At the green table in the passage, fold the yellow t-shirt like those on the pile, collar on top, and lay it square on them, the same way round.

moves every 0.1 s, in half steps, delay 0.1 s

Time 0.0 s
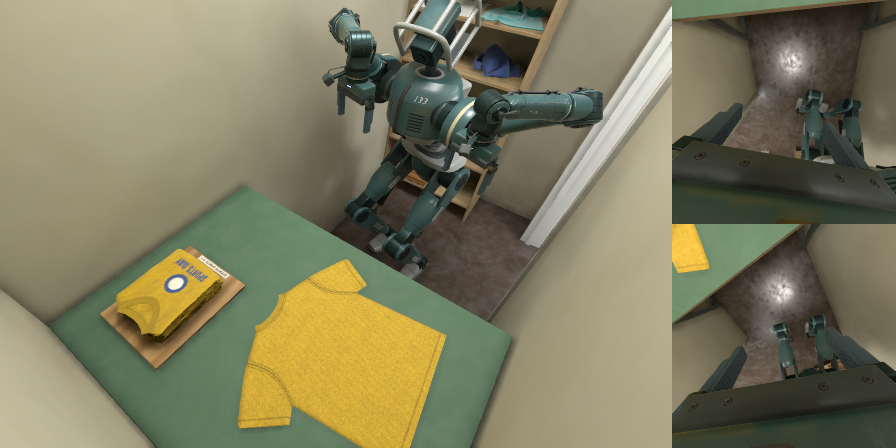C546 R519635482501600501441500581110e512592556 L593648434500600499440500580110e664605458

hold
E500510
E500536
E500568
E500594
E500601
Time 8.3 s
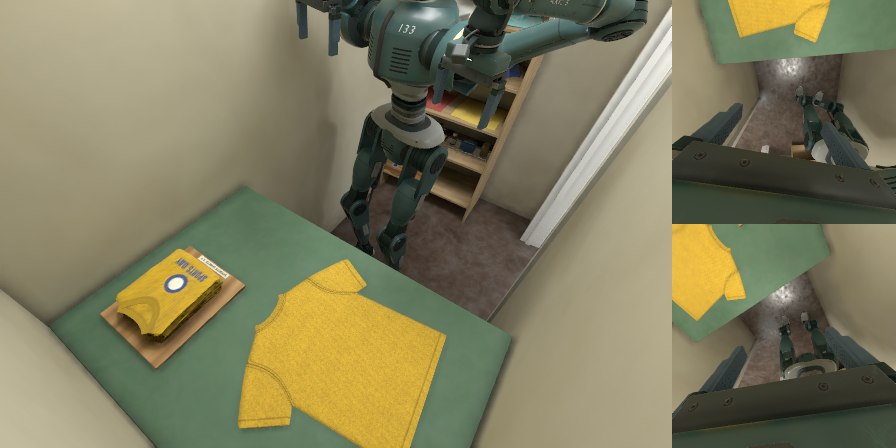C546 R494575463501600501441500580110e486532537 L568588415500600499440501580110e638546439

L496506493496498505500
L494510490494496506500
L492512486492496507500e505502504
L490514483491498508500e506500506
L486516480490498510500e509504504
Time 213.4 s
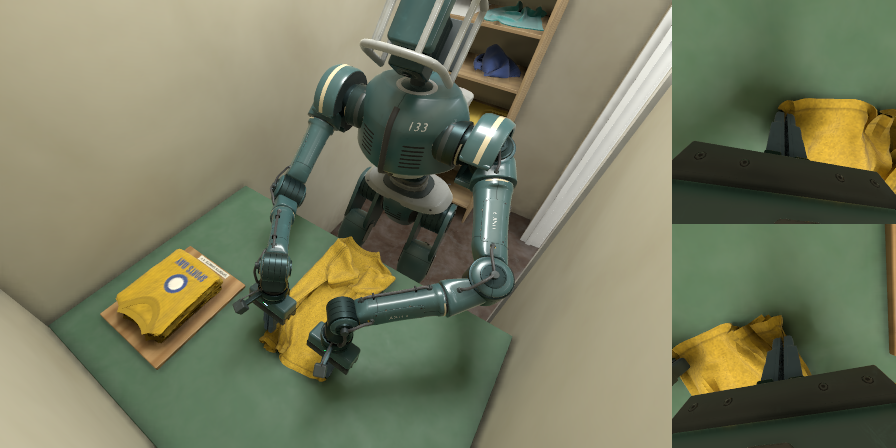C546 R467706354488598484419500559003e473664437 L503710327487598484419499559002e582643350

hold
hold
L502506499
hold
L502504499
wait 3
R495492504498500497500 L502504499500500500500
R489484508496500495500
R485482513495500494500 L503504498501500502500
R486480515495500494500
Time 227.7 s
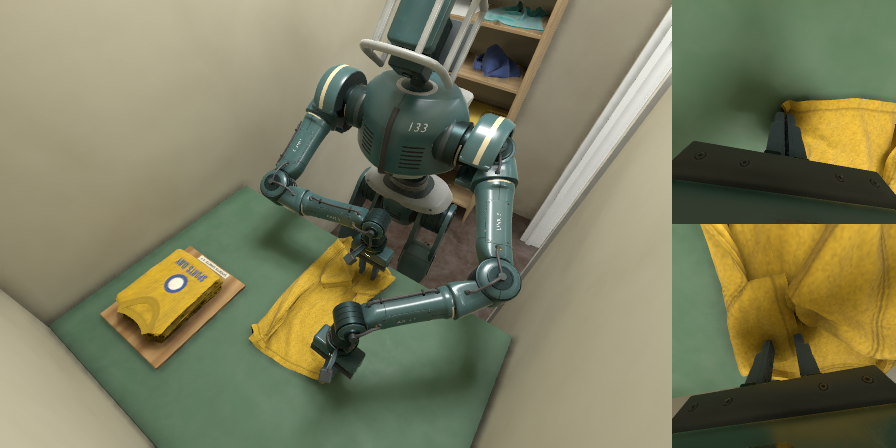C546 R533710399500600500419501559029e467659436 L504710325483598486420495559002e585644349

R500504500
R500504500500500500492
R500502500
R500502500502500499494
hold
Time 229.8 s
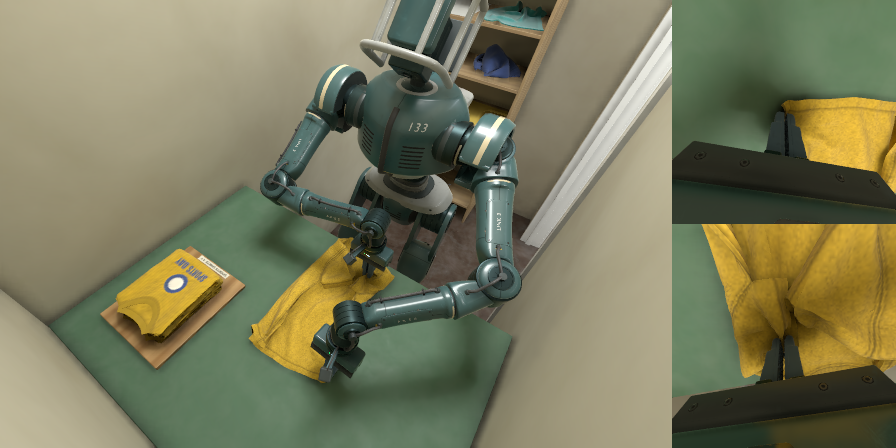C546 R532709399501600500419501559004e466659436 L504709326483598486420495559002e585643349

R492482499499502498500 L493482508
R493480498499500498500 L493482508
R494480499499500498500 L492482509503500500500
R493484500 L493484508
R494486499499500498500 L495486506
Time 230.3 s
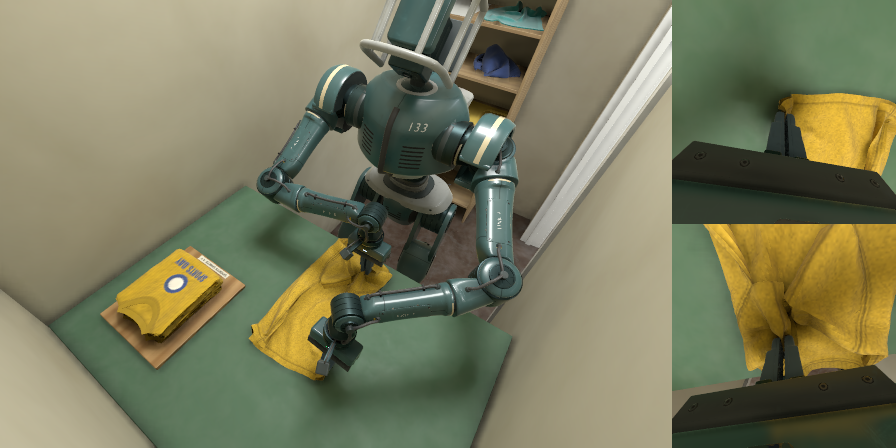C546 R530704399502600499420503559004e464658437 L502704328483598488420493559002e585642349

hold
hold
L500500500
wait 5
R503506500
R504512499501500504500
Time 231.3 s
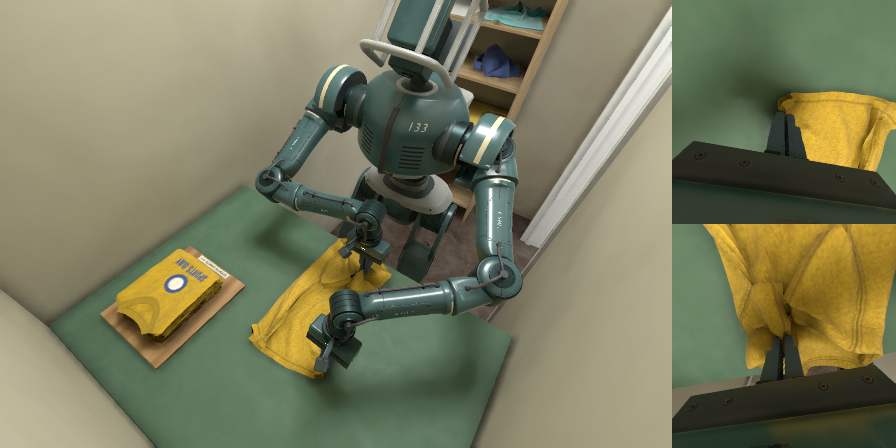C546 R530703399503600498420504559004e463657437 L501703328482598488420493559002e585641349

R506516501
R506514501502500503500
hold
R500502500
hold
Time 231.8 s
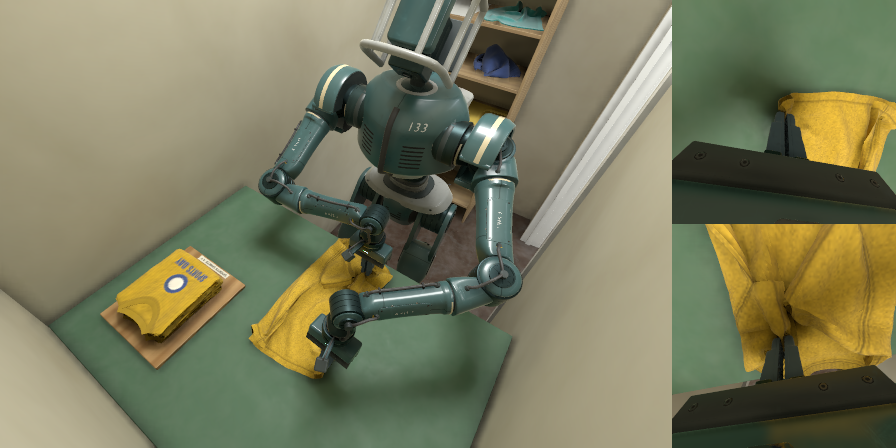C546 R531706399500600500419501559004e465658436 L501703328483598488420493559002e585641349

hold
hold
R500500500500500500525
hold
hold
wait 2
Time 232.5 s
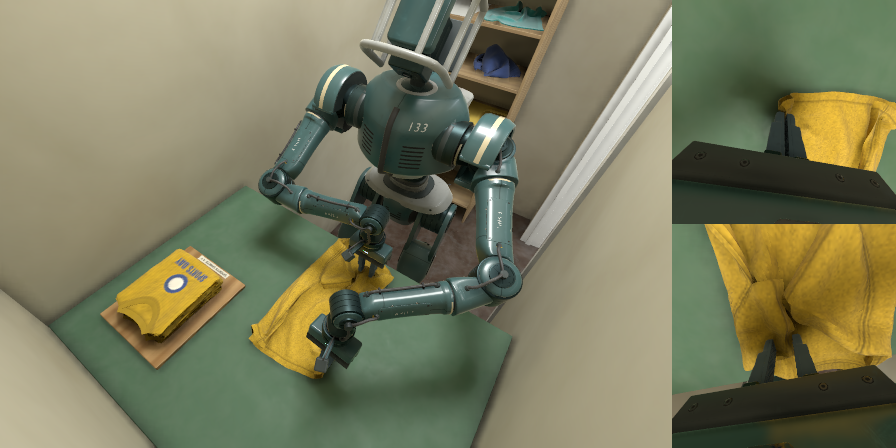C546 R531706399500600499419501559029e465658436 L502703328483598488420493559002e585641349

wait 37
R502504499
R500506497501500502500
R500506500
R500502500
hold
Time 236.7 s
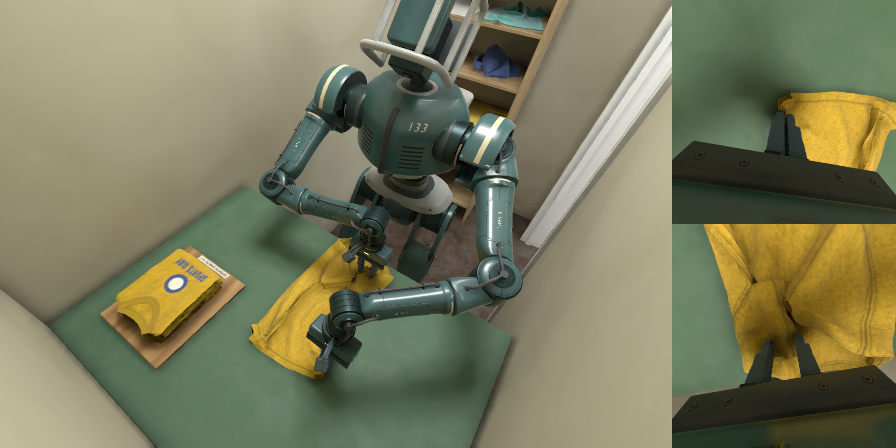C546 R531707399500600500419500559029e466659436 L502703328483598488420493559002e585641349

hold
hold
R500500500500500500491
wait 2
R500500500500500500492
hold
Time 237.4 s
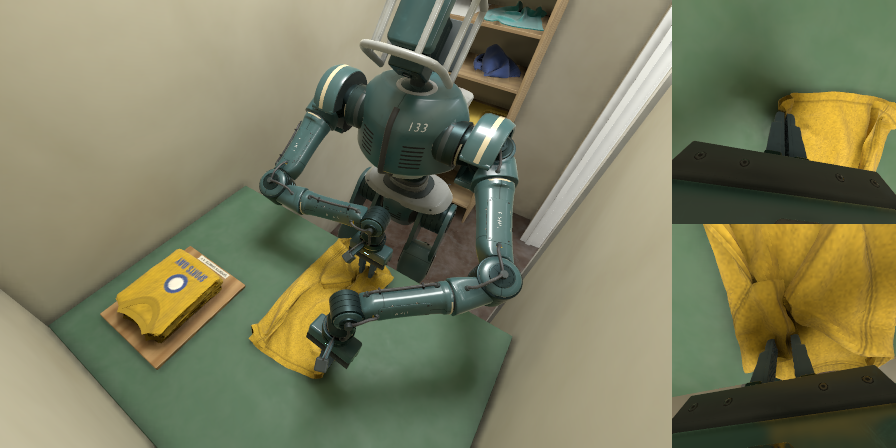C546 R531707399500600500419500559020e466659436 L502703328483598488420493559002e585641349

R500500500500500500494
hold
R500500500500500500497
hold
hold
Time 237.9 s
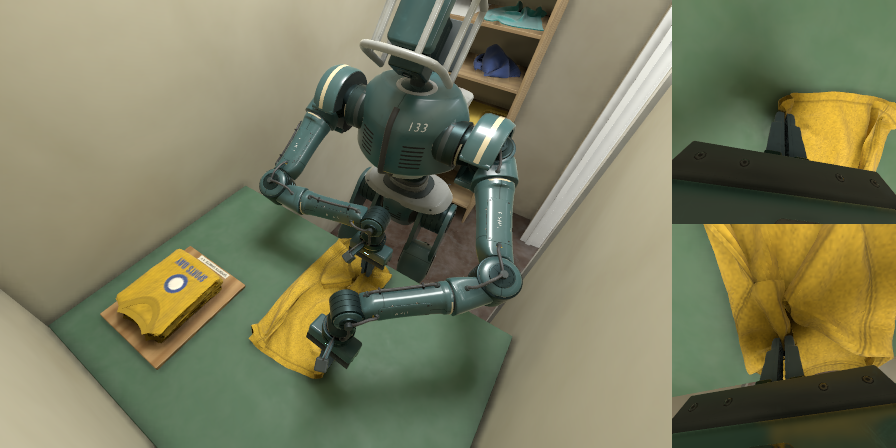C546 R531707399500600500419500559005e466659436 L502703328483598488420493559002e585641349

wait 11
R500500500500500500525
hold
hold
hold
hold
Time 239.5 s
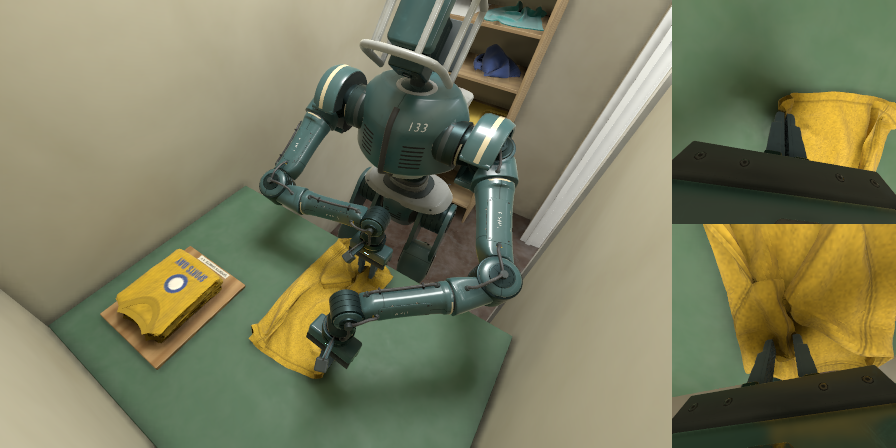C546 R531707399500600500419500559029e466659436 L502703328483598488420493559002e585641349

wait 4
R500492500
R503484500
R504480502
R504480502
R503484500500490500500
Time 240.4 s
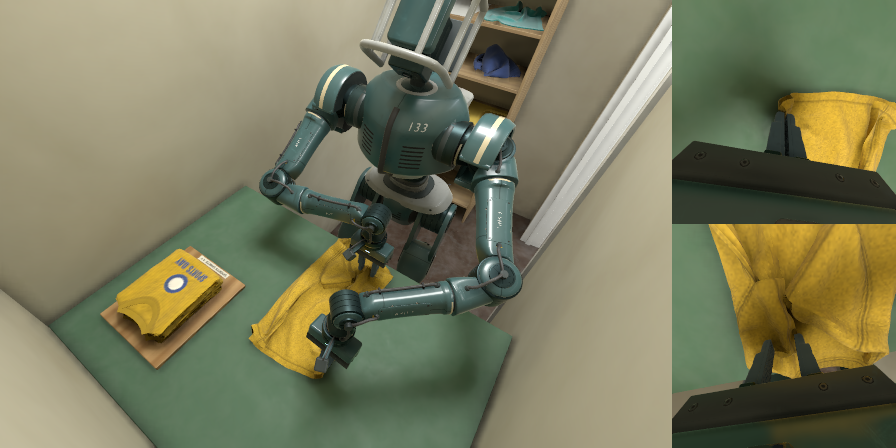C546 R532705399500600500419500559030e466658435 L502703328483598488420493559002e585641349

R503492500500474500500
R503498500500466500500
R503498500500466500500
R503498500500466500500
R503500500502466499500e495484494
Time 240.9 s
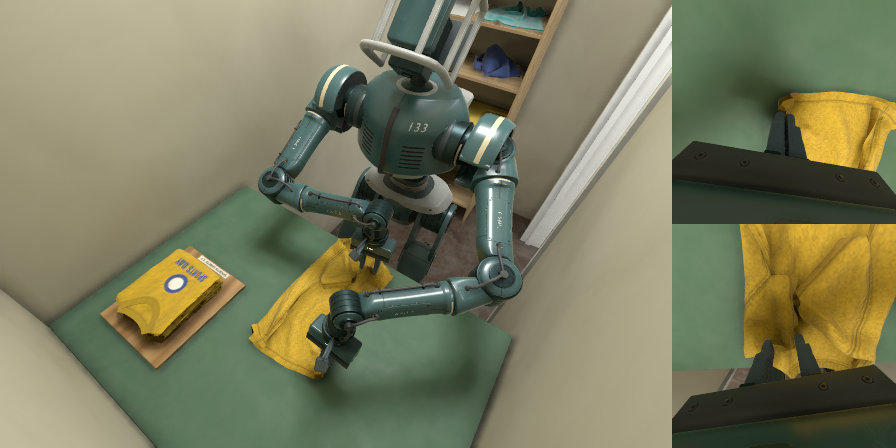C546 R532702399500600500408500540030e466655434 L502703328483598488420493559002e585641349

R503500500502466499500
R503498500500466500500
R501498502500466500500
R501498502500466500500
R503498500500466500500
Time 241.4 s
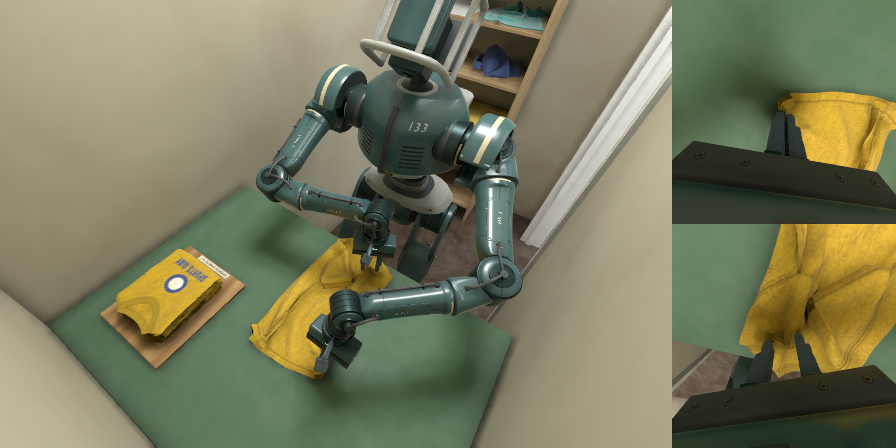C546 R533702400500600500400500508030e465652432 L502703328483598488420493559002e585641349

R503498500500466500500
R503498500500466500500
R503498500500466500500
R503498500501466502500
R503498500501466502500
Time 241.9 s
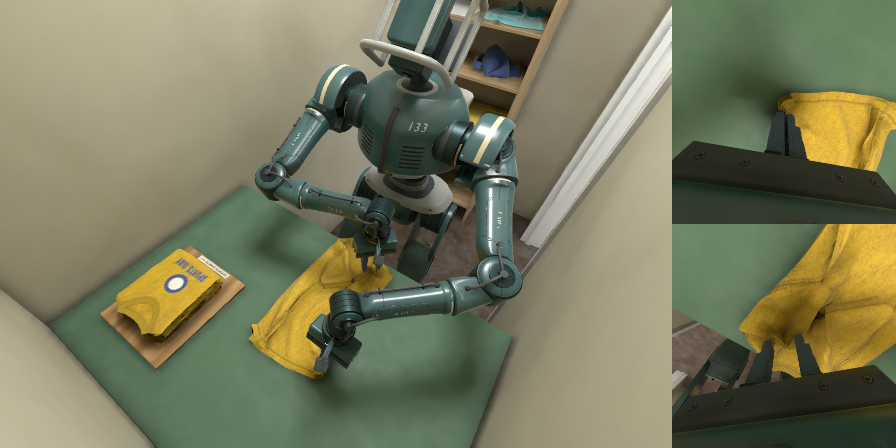C546 R534701400501600500403501476030e465649431 L501703328483598488420493559002e585641349

R503498500500466500500
R503498500500466500500
R501498502500466500500
R503498500500466500500
R503498500500466500500
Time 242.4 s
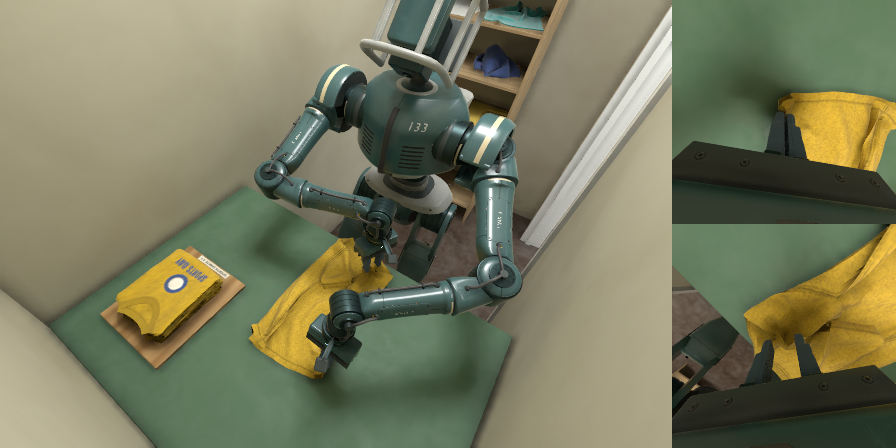C546 R534701400500600500416500446030e465646429 L501703328483598488420493559002e585641349

R503498500500466500500
R503498500500466500500
R503498500500468500500e500484493
R501498502500478500500
hold
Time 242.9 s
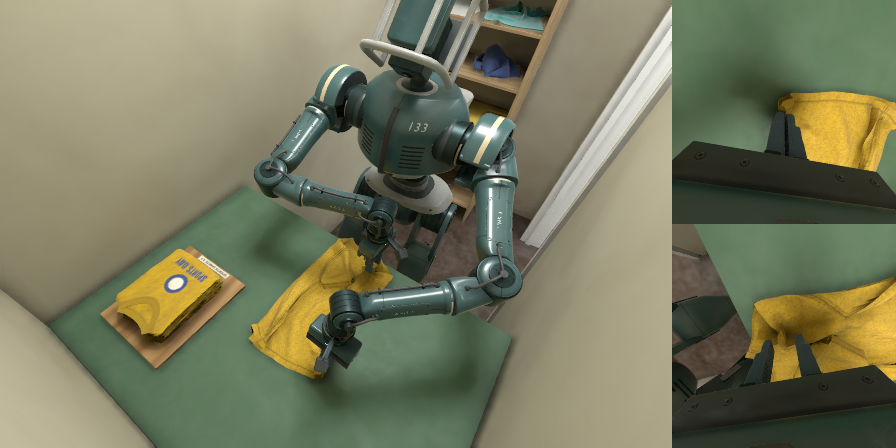C546 R535700400500600500438500422030e465643428 L502703328483598488420493559002e585641349

hold
hold
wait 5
R498506501
R495512504
R495516506
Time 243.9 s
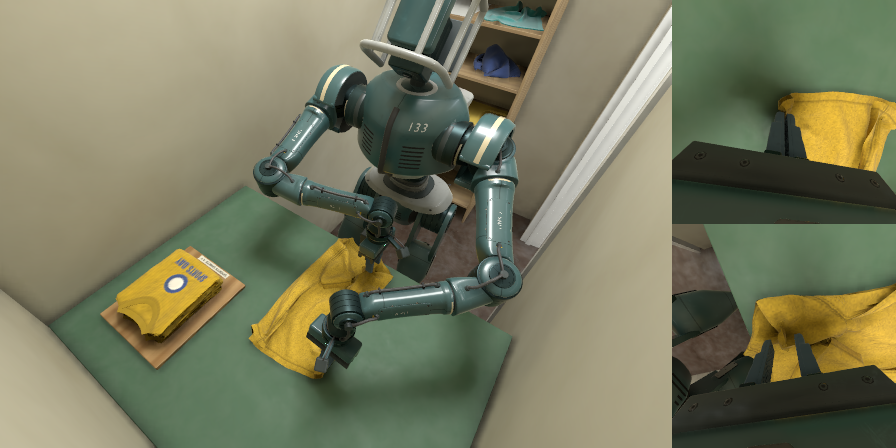C546 R535701400500600500440500420030e465643428 L502703328483598488420493559002e585641349

R495516506
R495514506
R494512505
R497508502
hold
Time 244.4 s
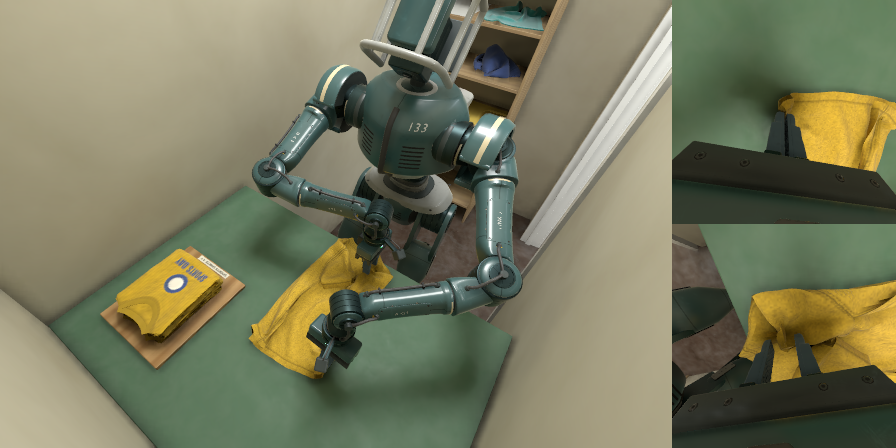C546 R533705402500600500440500420030e463645430 L502703328483598488420493559002e585641349

hold
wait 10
R499502498
R496506498498500501500
R496508498
R496506498
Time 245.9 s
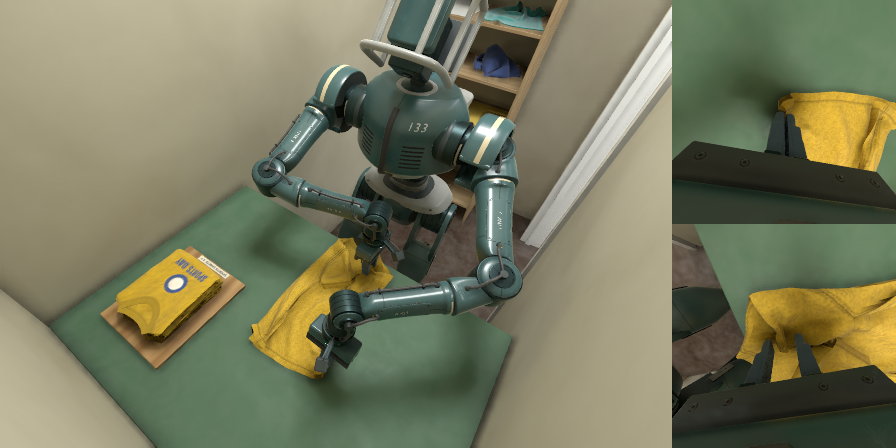C546 R533706402500600500440499420030e463645430 L502703328483598488420493559002e585641349

hold
hold
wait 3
R502500503500500500492
R505500504
R505500504
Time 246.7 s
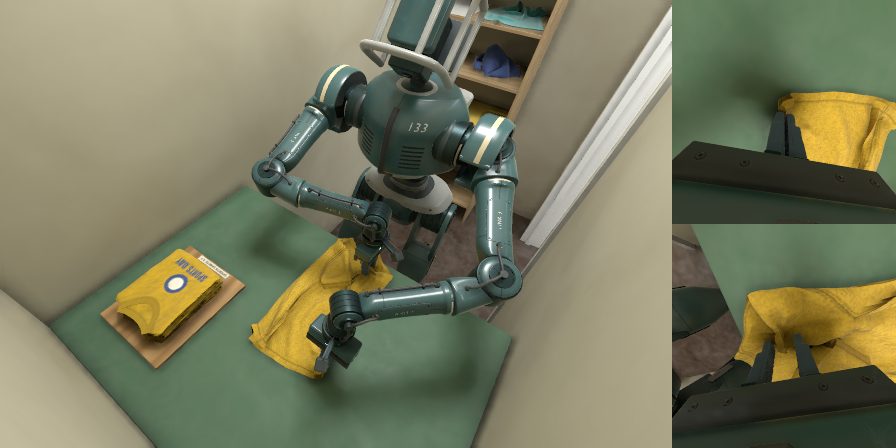C546 R533706402500600499440499420023e463645430 L502703328483598488420493559002e585641349

R504500505501498502492
R505502506
R504502505502500499494
R504500505
R504500505500500500497
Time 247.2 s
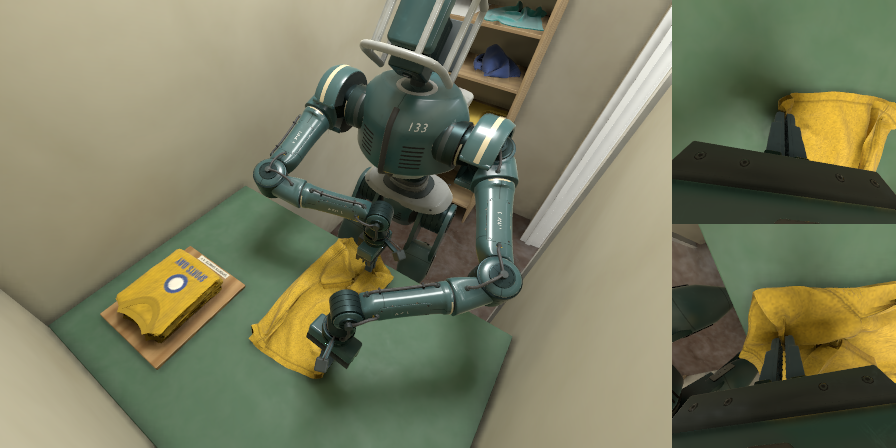C546 R534706403500600500441500419006e464646430 L502703328483598488420493559002e585641349

R502500503
hold
hold
R500500500500500500497
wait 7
R497494500 L497498502
R494490499 L492494506499500498500
R493486500 L489492508496500498500
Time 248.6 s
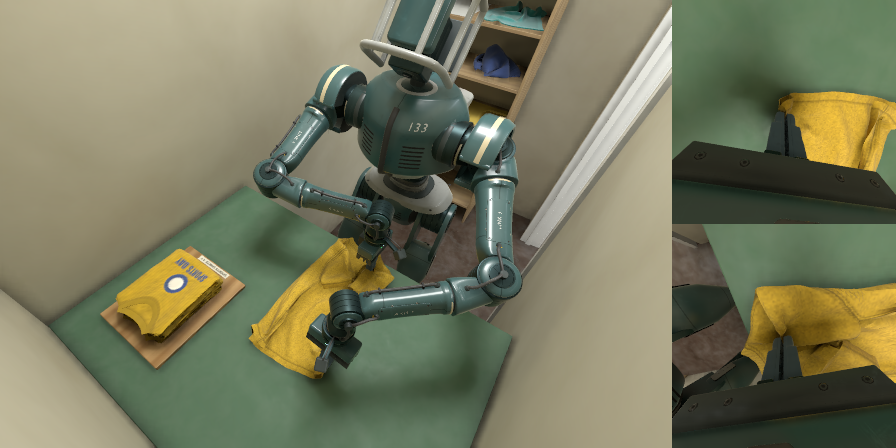C546 R534706404500600500441500419002e464646430 L501703329483598488420493559002e584641349

R490482500 L489492508496500498500
R490480500 L487492510498500497500
R488480501 L484490509498500497500
R488482501 L484490509496500495500
R490482500 L487490510
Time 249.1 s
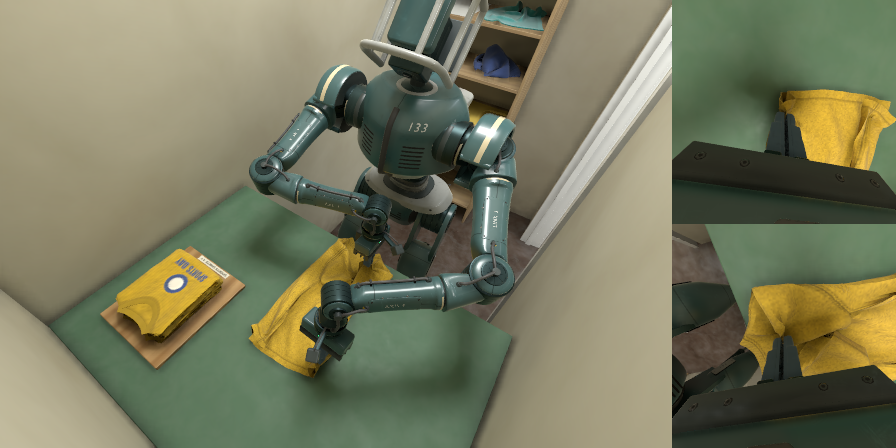C546 R532701404500600500441500419002e461643431 L498700331485598485419497559002e580640349

R492484499 L489492508498500497500
R494488499 L490494507
R497494500
hold
hold
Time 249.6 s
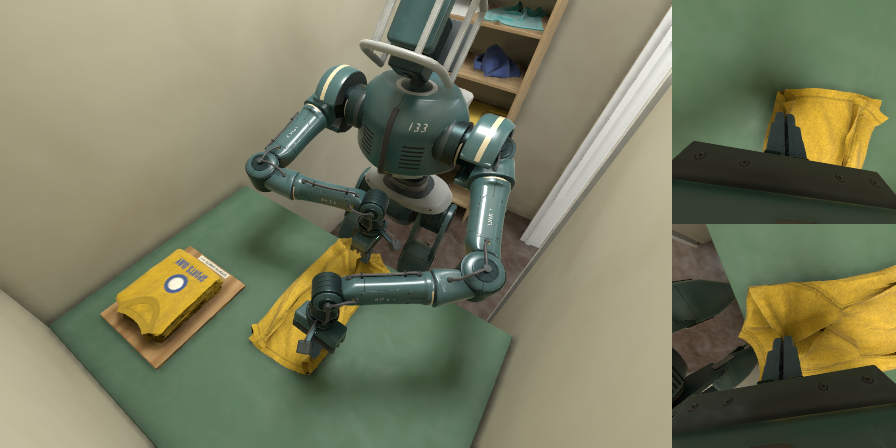C546 R530698404500600500441500419002e460641431 L495698333487598483419500559002e576639350

R500500500
R500500500499500498500
hold
hold
hold
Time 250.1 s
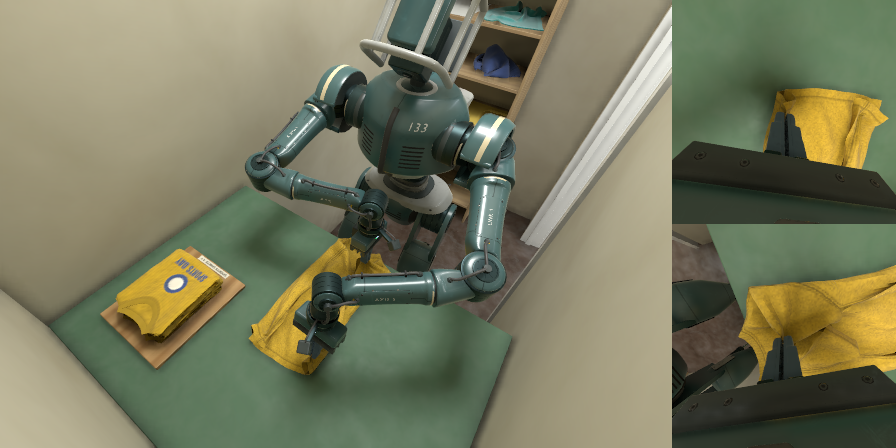C546 R530698404500600500441500419002e459641431 L495698333487598483419500559002e576639350

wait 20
R497490500 L495500504498500497500
R493480500499498498500 L490500507496500495500
R490478500 L486500508496500495500
R488478501499496498500 L486500508496500495500
R487482500498496497500 L486500508495500494500
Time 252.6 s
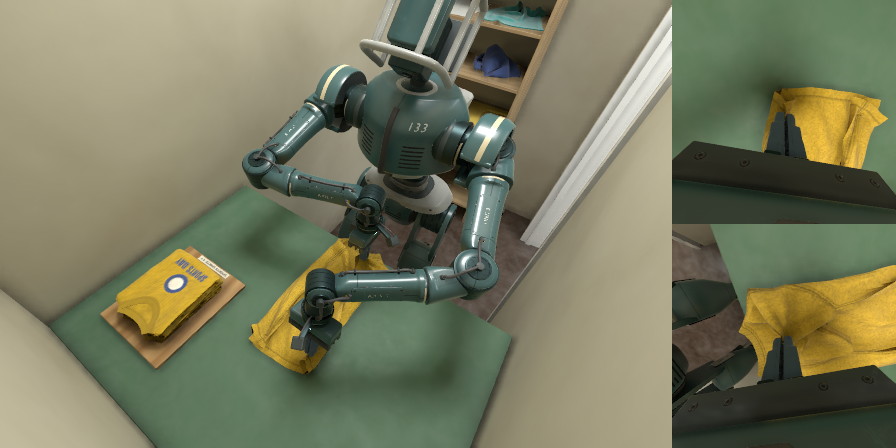C546 R528694404501600499442500419002e458640432 L493698334490598481419503559002e573639351

R486486501498496497500 L484500509495500494500
R482492503498494497500 L484502512495500494500
R481500504498494497500 L484504512494500492500e467490512
R478506507498496497500 L481504511494500492500
R476512511496494495500 L483506510495500494500
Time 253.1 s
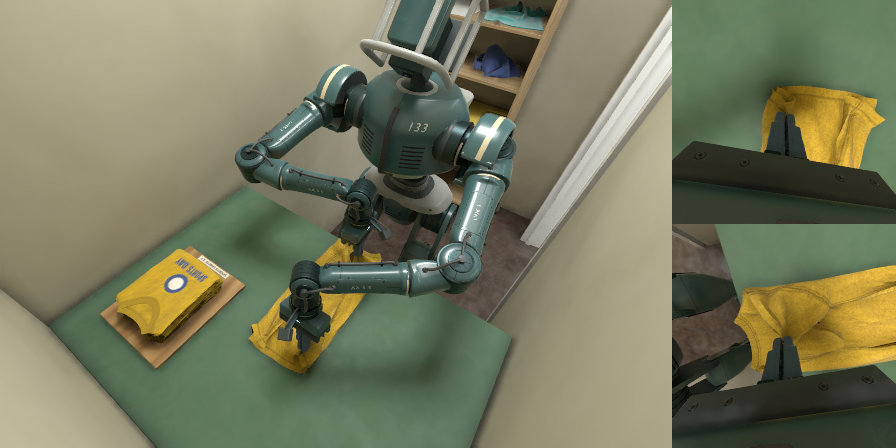C546 R523692404505600497446500416002e453638436 L488699337497597476420512559002e566638354

R476514511496494495500 L483510510495500494500
R479514508496494495500 L484512509495500494500
R482516506498496497500 L484514509494500495500
R484518505498496497500 L484516509494500495500
R485518503499496496500 L486516508495500494500
